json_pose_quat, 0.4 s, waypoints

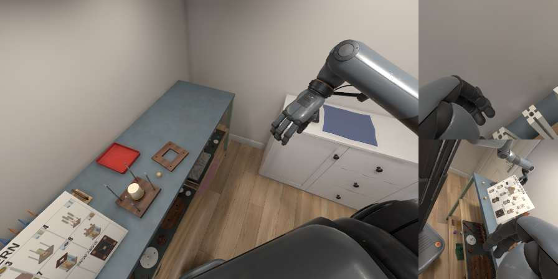R 370 -401 405, -1 0 -100, -17 99 0, 64, tips 17 6 124, 27 87 125, 6 87 125, -16 87 121. L 307 798 196, -1 -1 -100, -70 -71 1, 39, tips 17 -19 123, 26 -74 124, 6 -75 125, -15 -75 121. Base. Camera 123 -27 803, 61 -23 -76, -35 -94 0
{"right": {"position": [0.370, -0.401, 0.405], "rotation": [0.004, 0.085, -0.996, -0.002], "gripper": 0.064, "thumb": [0.017, 0.006, 0.124], "index": [0.027, 0.087, 0.125], "middle": [0.006, 0.087, 0.125], "ring": [-0.016, 0.087, 0.121]}, "left": {"position": [0.307, 0.798, 0.196], "rotation": [0.005, 0.926, -0.378, -0.001], "gripper": 0.039, "thumb": [0.017, -0.019, 0.123], "index": [0.026, -0.074, 0.124], "middle": [0.006, -0.075, 0.125], "ring": [-0.015, -0.075, 0.121]}, "base": [0.000, 0.000, 0.000]}

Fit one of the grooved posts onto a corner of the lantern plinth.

{"right": {"index": [0.027, 0.086, 0.125], "middle": [0.006, 0.086, 0.125], "ring": [-0.016, 0.086, 0.121]}, "left": {"position": [0.307, 0.799, 0.181], "rotation": [0.005, 0.926, -0.378, -0.002], "index": [0.026, -0.075, 0.124]}}
